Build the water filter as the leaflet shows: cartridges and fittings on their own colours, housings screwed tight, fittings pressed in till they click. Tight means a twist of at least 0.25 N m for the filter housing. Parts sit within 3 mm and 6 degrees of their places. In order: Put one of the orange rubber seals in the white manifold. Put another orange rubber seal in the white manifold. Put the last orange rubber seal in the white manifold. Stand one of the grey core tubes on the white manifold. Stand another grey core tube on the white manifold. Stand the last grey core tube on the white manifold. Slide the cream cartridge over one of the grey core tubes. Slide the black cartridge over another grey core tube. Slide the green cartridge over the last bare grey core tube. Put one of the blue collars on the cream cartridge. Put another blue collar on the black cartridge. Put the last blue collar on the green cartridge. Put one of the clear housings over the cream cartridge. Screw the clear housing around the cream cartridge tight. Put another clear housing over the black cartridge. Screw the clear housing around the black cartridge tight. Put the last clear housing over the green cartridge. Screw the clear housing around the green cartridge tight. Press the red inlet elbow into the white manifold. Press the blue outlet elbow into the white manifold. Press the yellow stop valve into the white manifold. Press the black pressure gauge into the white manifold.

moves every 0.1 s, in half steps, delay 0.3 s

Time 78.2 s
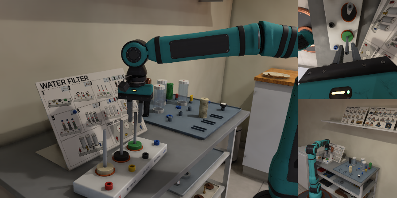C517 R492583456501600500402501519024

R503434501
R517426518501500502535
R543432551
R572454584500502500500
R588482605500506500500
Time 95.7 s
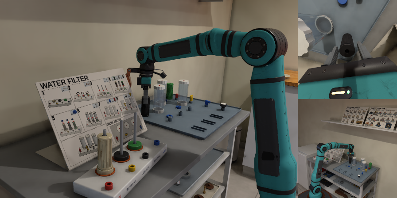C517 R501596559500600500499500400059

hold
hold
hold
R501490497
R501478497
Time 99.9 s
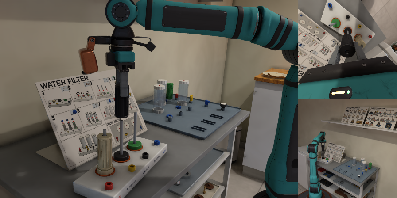C517 R482553437500600500533500406042

hold
hold
R505498502
hold
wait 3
R503504501
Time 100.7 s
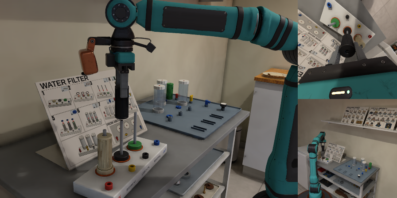C517 R482553436500600500533500406042

R504510498
R504516498
R504518498
R503528501
R503540501
R503558501
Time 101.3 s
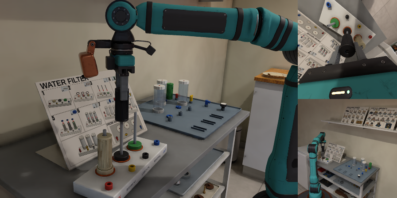C517 R482556436500600500533500406042

R503570501
R503580501
R503580501
R504574500
R504566500
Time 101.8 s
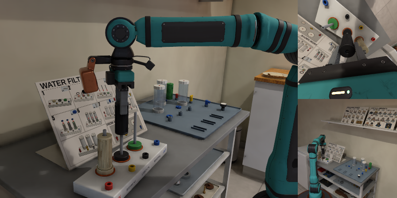C517 R482568436500600500533500406042

R504548500
R503530501
R503512501
hold
hold
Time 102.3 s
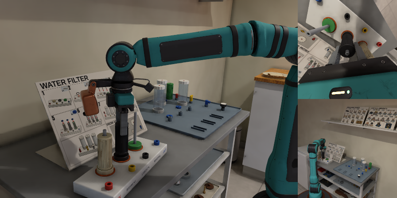C517 R482584436500600500533500406042

R502498499500500500514
hold
hold
hold
R503494501
R503482501
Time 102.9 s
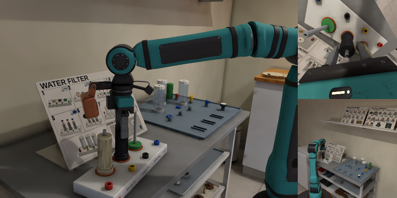C517 R482585436500600500533500406056

R503466501
R503442501
R505424506500500500506
R514414535
R524420571
R535444609
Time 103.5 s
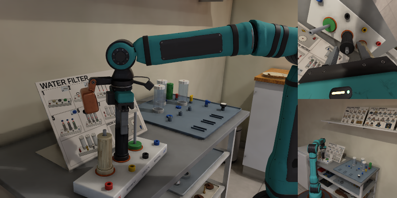C517 R482580436500600500533500406056

R540470634500502500506
R544494647500502500496
R546502651
R547504650503502501500
R547504650503504501500
